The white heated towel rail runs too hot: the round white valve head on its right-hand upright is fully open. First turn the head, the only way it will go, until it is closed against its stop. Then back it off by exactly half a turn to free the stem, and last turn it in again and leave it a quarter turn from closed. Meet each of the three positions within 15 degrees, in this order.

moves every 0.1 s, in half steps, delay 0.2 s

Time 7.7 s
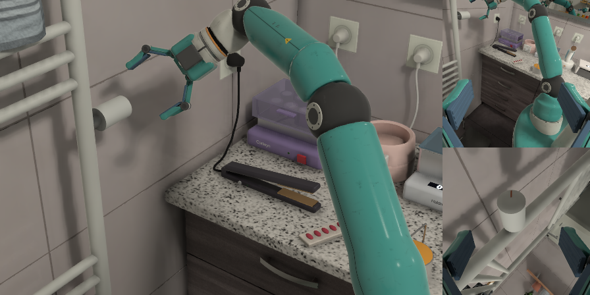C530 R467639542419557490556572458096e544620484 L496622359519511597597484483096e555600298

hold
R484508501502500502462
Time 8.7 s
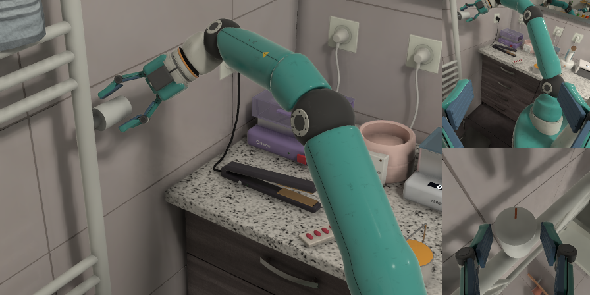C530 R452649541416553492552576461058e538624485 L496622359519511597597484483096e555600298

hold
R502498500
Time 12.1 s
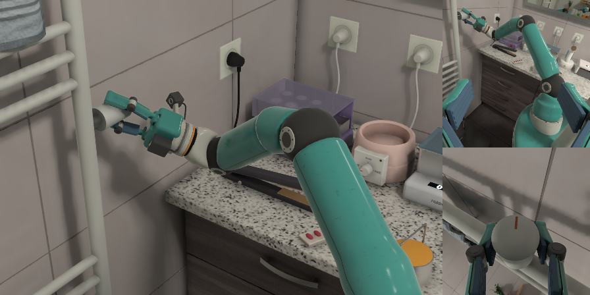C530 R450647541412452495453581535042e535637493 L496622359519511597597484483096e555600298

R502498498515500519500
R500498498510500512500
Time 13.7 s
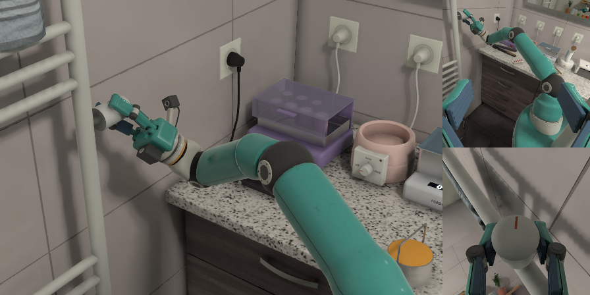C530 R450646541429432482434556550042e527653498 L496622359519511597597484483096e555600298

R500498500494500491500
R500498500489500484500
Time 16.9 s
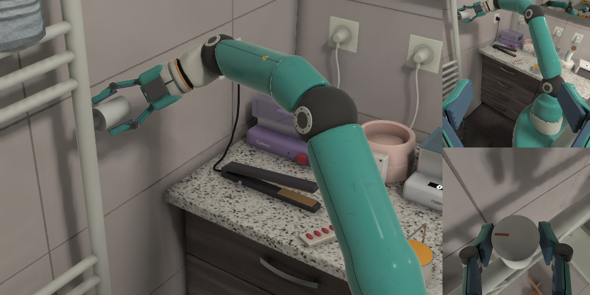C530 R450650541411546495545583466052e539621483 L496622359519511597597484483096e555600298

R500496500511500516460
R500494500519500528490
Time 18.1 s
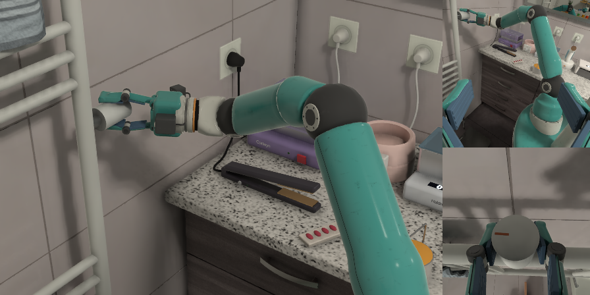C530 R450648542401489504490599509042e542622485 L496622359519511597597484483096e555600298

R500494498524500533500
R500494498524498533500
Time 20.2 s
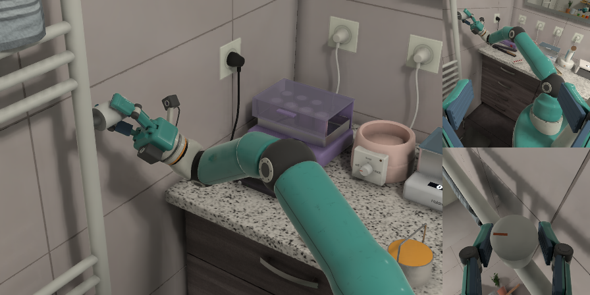C530 R450647541426434484436560549053e528650498 L496622359519511597597484483096e555600298

R500498500478500469500
R500500500476500469500
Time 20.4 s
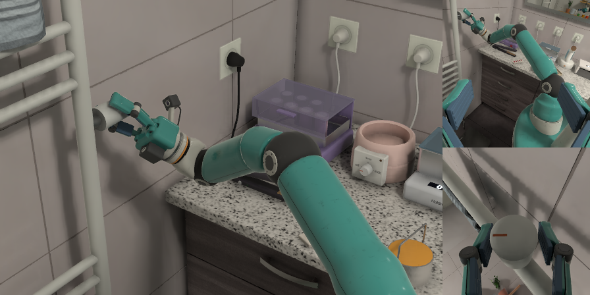C530 R450647541420441489442569544053e531644496 L496622359519511597597484483096e555600298

R500500502476500469500
R500500502476500469500
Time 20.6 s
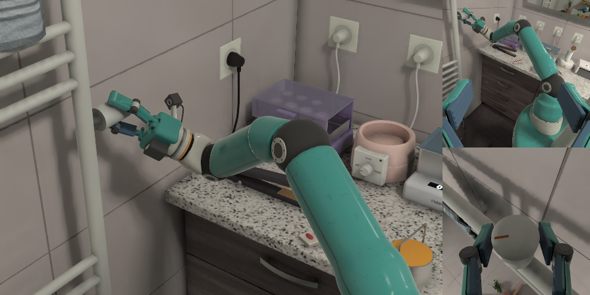C530 R450647541414450494451579537053e534638494 L496622359519511597597484483096e555600298

R500500502478500469500
R500500500478500469500
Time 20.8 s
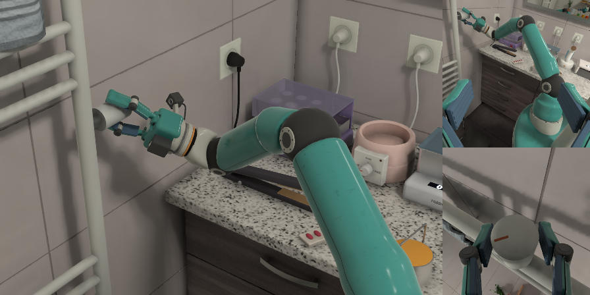C530 R450647541409460498461587529053e537632491 L496622359519511597597484483096e555600298

R500500500478500467500
R500500500476498467500
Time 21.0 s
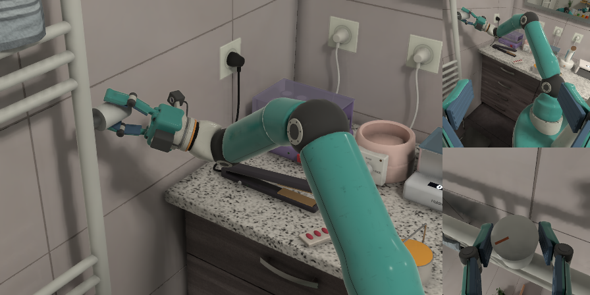C530 R450648541404470501471593521053e539628489 L496622359519511597597484483096e555600298

R500500500476500469500
R500500500478500469500
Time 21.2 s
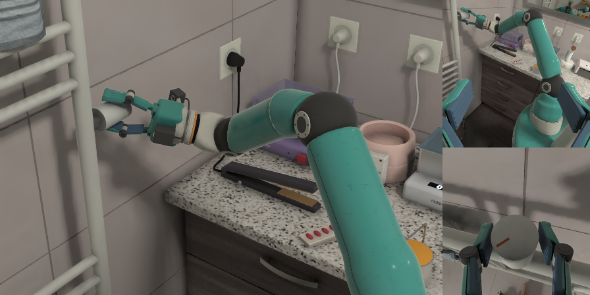C530 R450648541402483503483598512053e541624486 L496622359519511597597484483096e555600298

R500500500478500469500
R500500500476500469500
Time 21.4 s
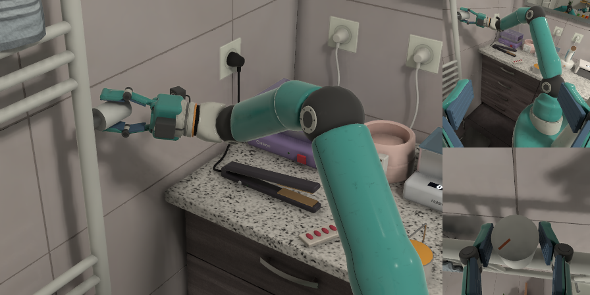C530 R449648541400495504495600504053e542621484 L496622359519511597597484483096e555600298

R500500500476500469500
R502500498476500469500
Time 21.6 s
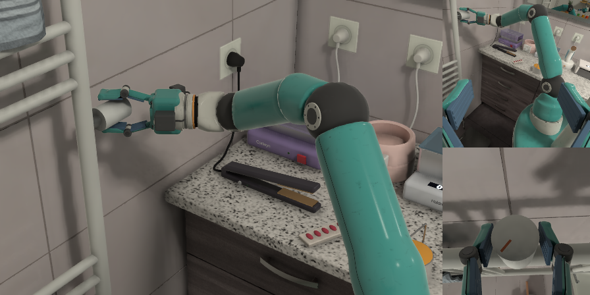C530 R449649541400507504507600495053e543619482 L496622359519511597597484483096e555600298

R502500498476500469500
R502500500476500469500
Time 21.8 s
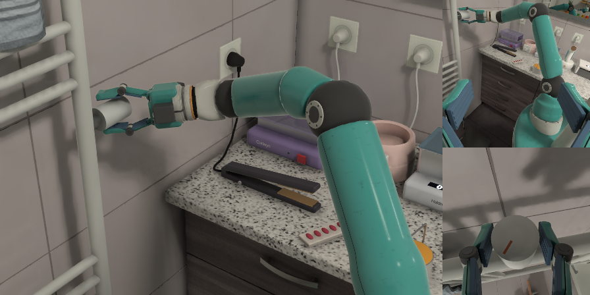C530 R449649541402519503518597486053e543618481 L496622359519511597597484483096e555600298

R500502500476498469500
R500502498478498469500
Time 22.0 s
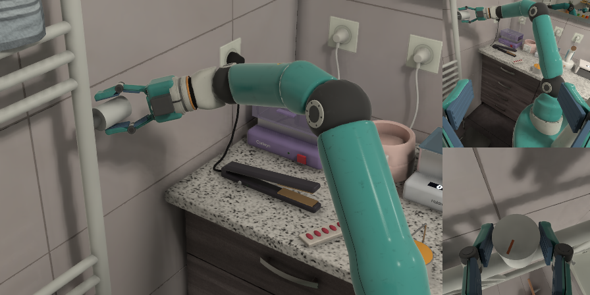C530 R450649541405530500529593477053e542618481 L496622359519511597597484483096e555600298

R502502498483500474500
R502500498487502483500
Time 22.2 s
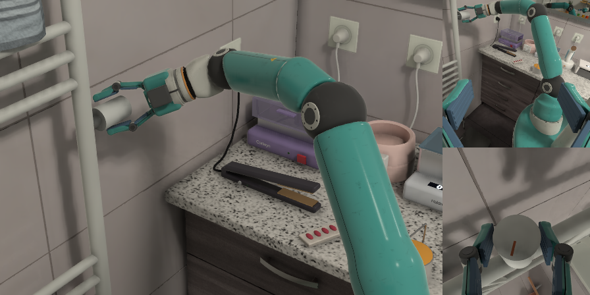C530 R449649541409541496540586470053e540620482 L496622359519511597597484483096e555600298

hold
R502498500498500498500
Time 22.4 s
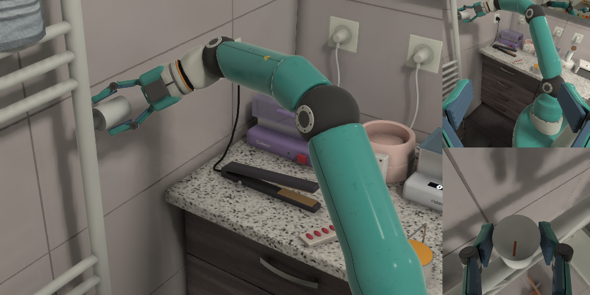C530 R450650541412547495546582465053e539621483 L496622359519511597597484483096e555600298

hold
hold
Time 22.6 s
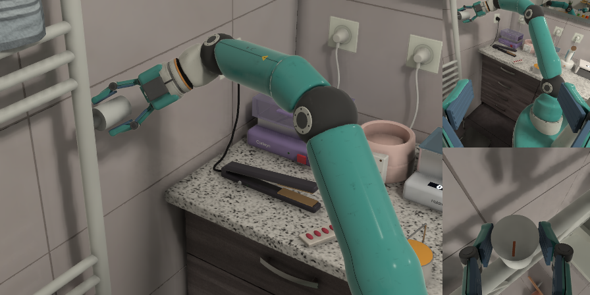C530 R450650541412548495547581465053e539622483 L496622359519511597597484483096e555600298

R500498500
hold
R500498500500500500460
R500496500500500502460
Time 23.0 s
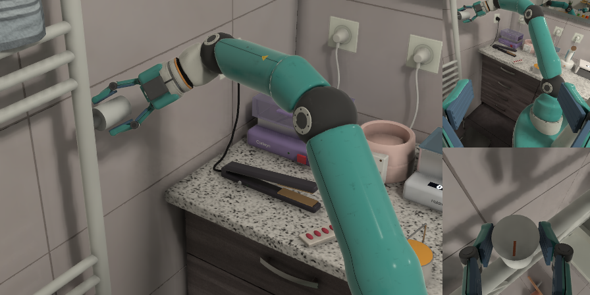C530 R450650541412548495547581465053e539622483 L496622359519511597597484483096e555600298

R500496500502500502460
R502498500504500503460
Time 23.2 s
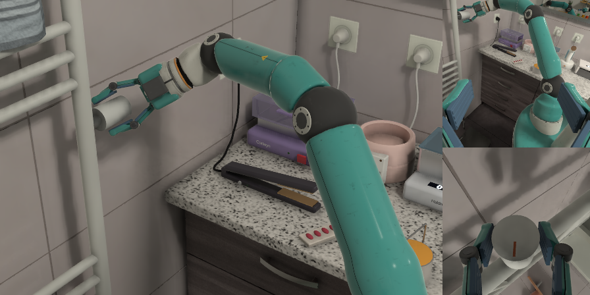C530 R450650541412548495546581465044e539622483 L496622359519511597597484483096e555600298

R500496500508500510490
R500494500516500522490
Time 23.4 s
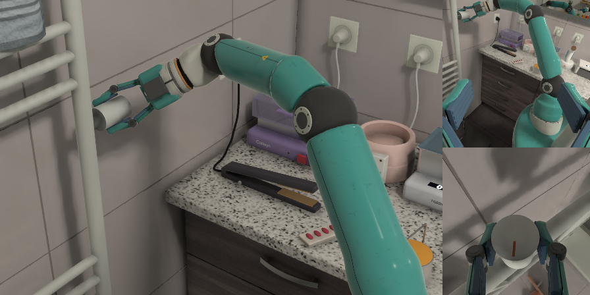C530 R450650541412547495546582465043e539621483 L496622359519511597597484483096e555600298

R500494500523500529490
R500494500524500531500
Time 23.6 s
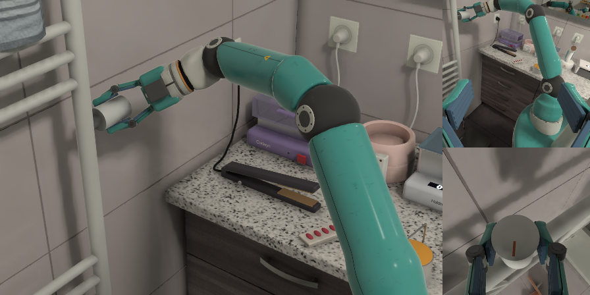C530 R450649541409541497539587470042e541620482 L496622359519511597597484483096e555600298

R500494500524500531500
R500494500524500531500
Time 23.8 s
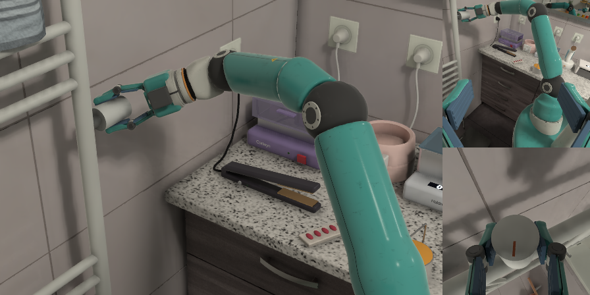C530 R450649541404529501529593478042e543618481 L496622359519511597597484483096e555600298

R500494500524500531500
R500494500524500531500
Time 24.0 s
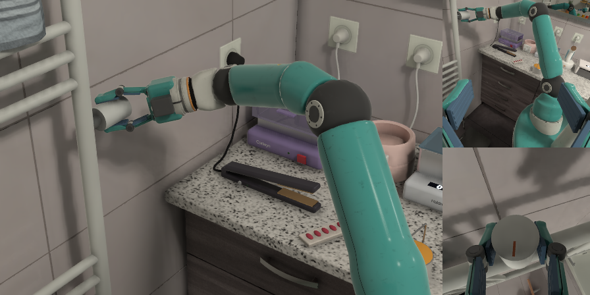C530 R449649541402518503517598487042e543618481 L496622359519511597597484483096e555600298

R500494500524500531500
R500494500524500531500
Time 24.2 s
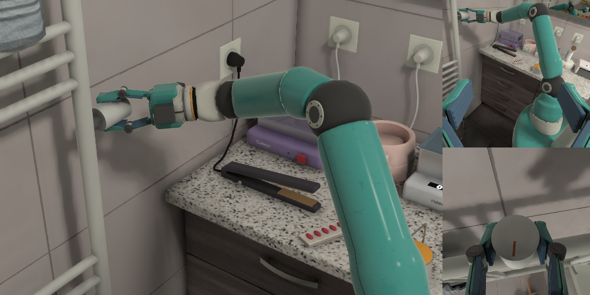C530 R449648542400506504506600496042e543619482 L496622359519511597597484483096e555600298

R500494500524500531500
R500494500524498531500
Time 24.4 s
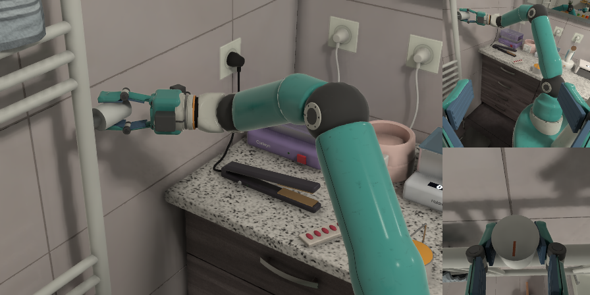C530 R449648542400493504494600505042e542621484 L496622359519511597597484483096e555600298

R500494498524498531500
R500494498524500531500
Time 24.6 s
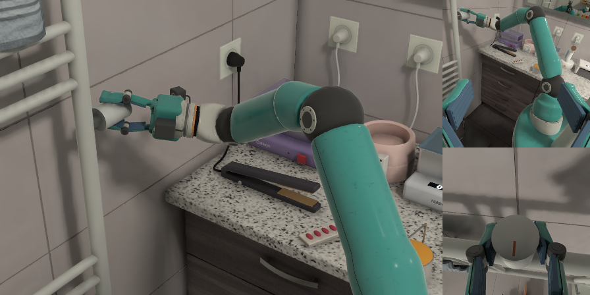C530 R450648541402481503482597514042e541624486 L496622359519511597597484483096e555600298

R500494498524500531500
R502496498524500531500
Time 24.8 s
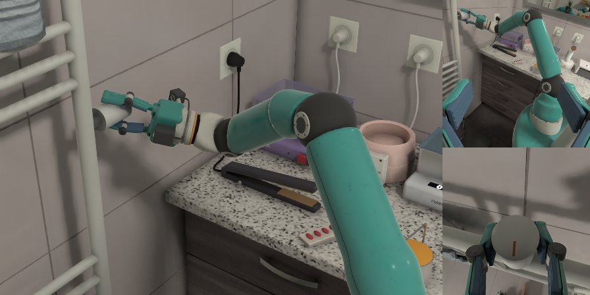C530 R450647541405470501471593522042e539628489 L496622359519511597597484483096e555600298

R502496498524500531500
R502496498524500531500
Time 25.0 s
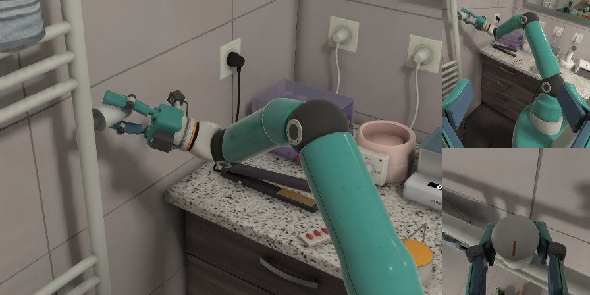C530 R450647541409459498460586530042e536633492 L496622359519511597597484483096e555600298

R502496498520500524500
R500496498513500515500
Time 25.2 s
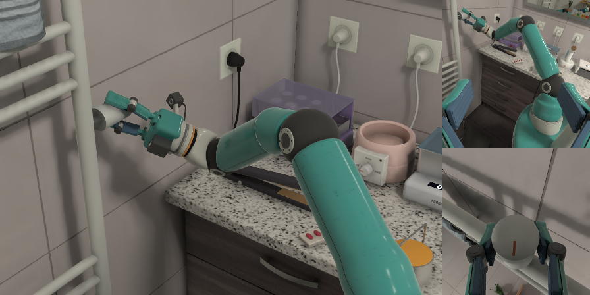C530 R450647541415448493450578538042e534639494 L496622359519511597597484483096e555600298

R500498498507500507500
R500498500505500505500
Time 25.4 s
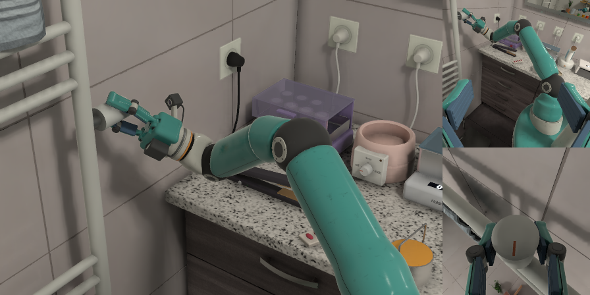C530 R450647541418444491445573541042e532642495 L496622359519511597597484483096e555600298

R500498500505500505500
R500498500505500505500
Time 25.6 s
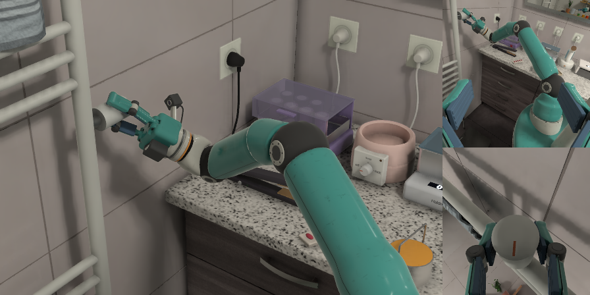C530 R450647541419442490444571543042e531643496 L496622359519511597597484483096e555600298

R500498500505500505500
R500498500505500505500
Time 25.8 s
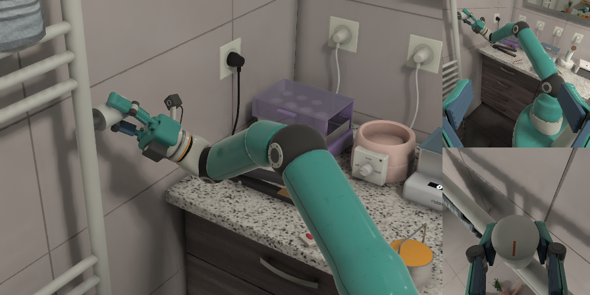C530 R450647541420440489442569544042e531644496 L496622359519511597597484483096e555600298

R500498500505500505500
R500498500505500505500
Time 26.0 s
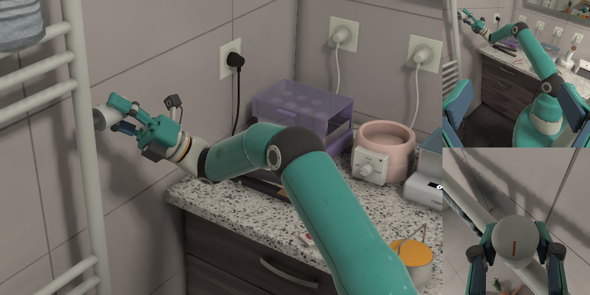C530 R450647541422439488441567545042e530646497 L496622359519511597597484483096e555600298

R500498500503500505500
R500498500504500503500
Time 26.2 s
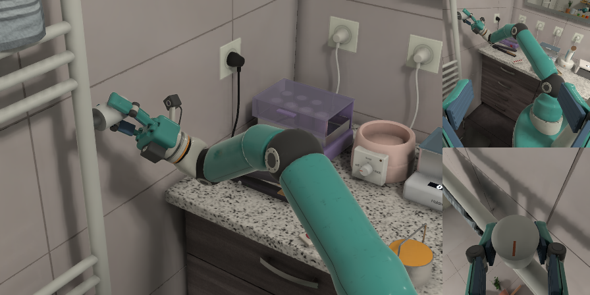C530 R450647541423437487439565546042e530647497 L496622359519511597597484483096e555600298

R500498500505500505500
R500498500500500500500
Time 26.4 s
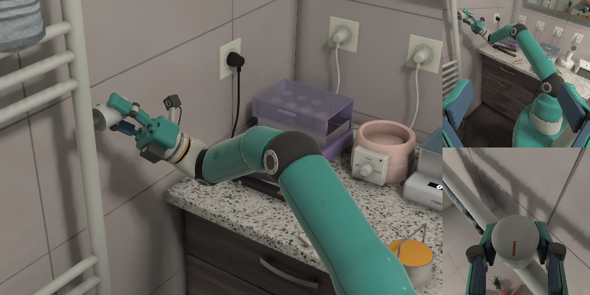C530 R450647541424437486439564546042e530648497 L496622359519511597597484483096e555600298

hold
hold
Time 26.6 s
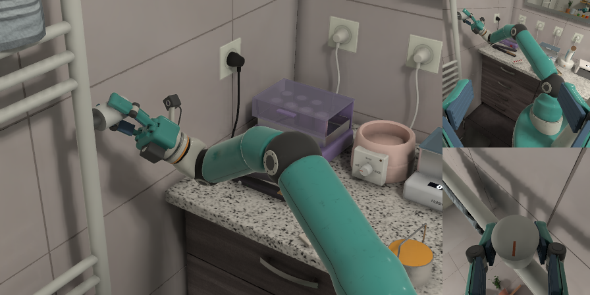C530 R450647541424437486439564546042e530648497 L496622359519511597597484483096e555600298

hold
hold
R500500500495500493500
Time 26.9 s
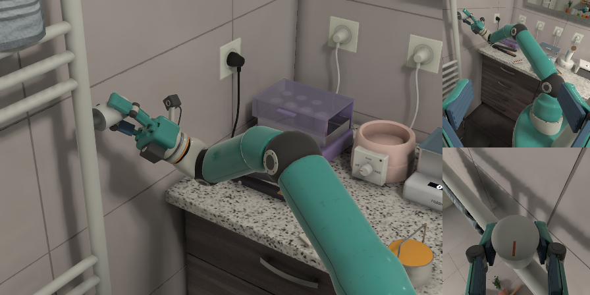C530 R450647541424437486439564546042e530648497 L496622359519511597597484483096e555600298

R498500500489500484500
R498500500482500476500
